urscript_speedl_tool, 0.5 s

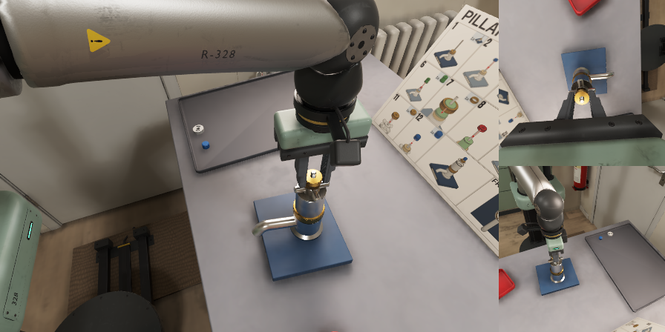R 68 350 268, 0 100 0, -99 0 -15, 27. Base. Camera 530, -7 76 64, 100 9 0

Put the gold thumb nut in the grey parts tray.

speedl(in_tool([0.001, 0.000, -0.005, 0.00, 0.01, -1.88]), a=5)
rq_move(255)
set_base([0.000, 0.000, 0.000])
